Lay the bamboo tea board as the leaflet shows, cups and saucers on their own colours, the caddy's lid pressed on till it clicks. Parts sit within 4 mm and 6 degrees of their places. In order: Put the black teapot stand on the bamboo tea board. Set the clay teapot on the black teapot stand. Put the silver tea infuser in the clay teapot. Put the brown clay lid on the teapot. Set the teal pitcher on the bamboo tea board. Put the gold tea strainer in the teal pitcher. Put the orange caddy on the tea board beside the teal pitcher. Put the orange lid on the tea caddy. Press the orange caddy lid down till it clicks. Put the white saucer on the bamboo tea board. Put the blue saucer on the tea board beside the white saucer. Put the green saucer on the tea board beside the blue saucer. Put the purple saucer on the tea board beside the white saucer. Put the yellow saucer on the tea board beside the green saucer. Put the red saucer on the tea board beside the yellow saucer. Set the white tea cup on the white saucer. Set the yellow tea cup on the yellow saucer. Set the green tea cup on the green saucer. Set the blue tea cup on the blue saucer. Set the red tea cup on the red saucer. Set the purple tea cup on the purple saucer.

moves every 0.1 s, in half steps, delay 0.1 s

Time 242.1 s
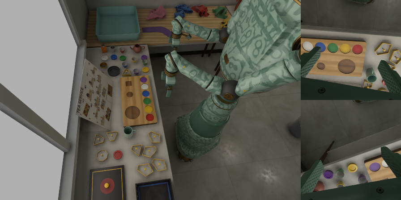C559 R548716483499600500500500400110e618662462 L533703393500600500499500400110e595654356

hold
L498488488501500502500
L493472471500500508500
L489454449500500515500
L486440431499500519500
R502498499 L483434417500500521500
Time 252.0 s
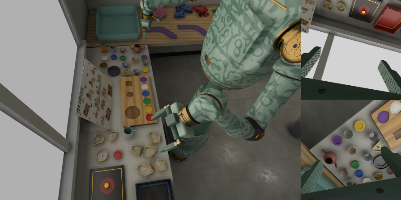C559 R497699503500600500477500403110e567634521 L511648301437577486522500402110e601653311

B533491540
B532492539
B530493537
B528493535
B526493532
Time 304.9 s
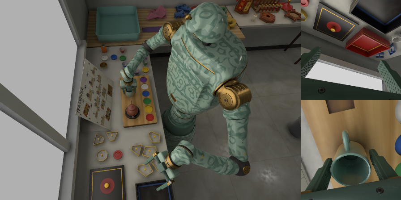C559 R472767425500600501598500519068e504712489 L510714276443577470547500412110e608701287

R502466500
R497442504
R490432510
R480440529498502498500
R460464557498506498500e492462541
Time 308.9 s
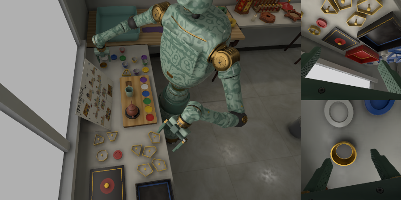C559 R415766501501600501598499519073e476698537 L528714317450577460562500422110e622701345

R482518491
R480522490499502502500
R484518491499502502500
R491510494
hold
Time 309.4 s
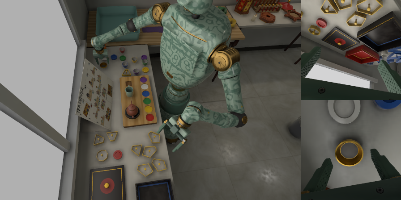C559 R411770499500600500599500517073e474701531 L528714316450577460562500422110e622701345

hold
hold
R499510502
R499520502
R499522502
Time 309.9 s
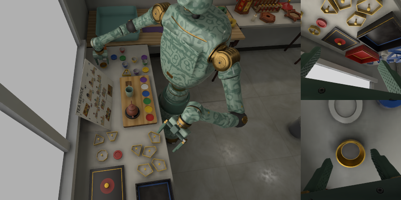C559 R410772499500600500599500517073e474701531 L528714316450577460562500422110e622701345

R499520502
R500514500
R500508500
hold
hold
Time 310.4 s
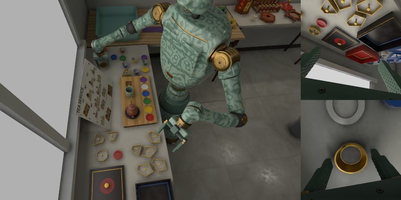C559 R410776499500600500599500517073e474702528 L528714316450577460562500422110e622701345

R502500501500502500476
hold
R500498500
hold
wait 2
R507478494
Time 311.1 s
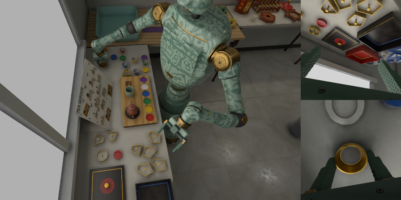C559 R410776499500600500599500516058e474703528 L528714316450577460562500422110e622701345

R516458483500502500500
R534452460500508500500
R554456435498514499500
R566462423498516499500
R567464419499516497500e506510496
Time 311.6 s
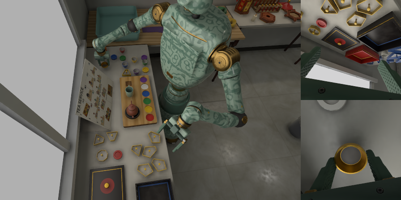C559 R417767491499600500599501511058e475701533 L528714316450577460562500422110e622701345

R568468417499516497500e503514486
R569468415501516498500e499514480
R570468416500516500500e495512474
R570470416498518499500e494514467
R570472418499518497500e490516460
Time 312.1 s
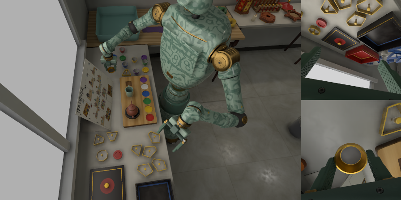C559 R435758470499600500600501496058e476704530 L528714316450577460562500422110e622701345

R568472415499516497500e488516450
R568474415500516500500e487516445
R568476415500516500500e488516439
R570478418499518497500e488514433
R570480418499518497500e490512429
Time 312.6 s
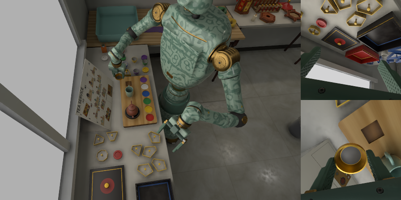C559 R453751448499600500598501481058e473708516 L528714316450577460562500422110e622701345

R570490418500516500500e498514426
R566500423500516500500e506516427
R552506439498514499500e511516440
R537508457498510499500e512512460
R520504478e508506480
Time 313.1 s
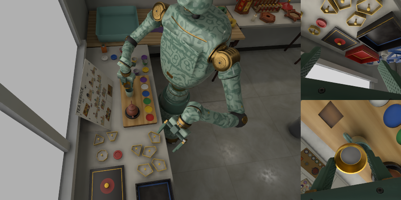C559 R471750426500600500594501466058e474712496 L528714316450577460562500422110e622701345

R505500493
hold
hold
hold
hold
R499508504
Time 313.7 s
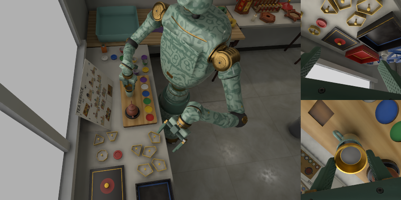C559 R472750425500600500594500465058e474712495 L528714316450577460562500422110e622701345

R498516506
R499518504
R500516500
R500516500
R500514500
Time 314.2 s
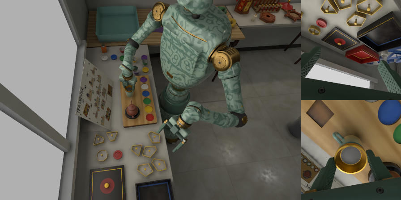C559 R472755425500600500594500465058e476714496 L528714316450577460562500422110e622701345

R500512500
hold
R499502502
hold
hold
R502502501500500500511
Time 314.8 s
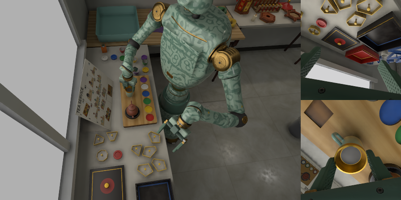C559 R471756425500600500594500465058e477715496 L528714316450577460562500422110e622701345

hold
hold
hold
R499486504
R495464507
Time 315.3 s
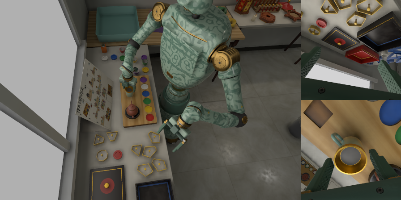C559 R472757425500600500594500465069e477715496 L528714316450577460562500422110e622701345

R486456524500506500500e476482516
R470468553501514498500e479480546
R457484580501518498490e485478576
R449492596500522500500e494476590
R444498601502524501500e502474596
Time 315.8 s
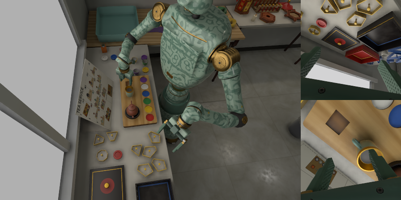C559 R464749438500600500590500456059e472710506 L528714316450577460562500422110e622701345

R444500602502522501500e506468593
R444502602500522500500e509464590
R444502602500524500500e513462585
R444502602502524501500e516458578
R444504601502524501500e517456571
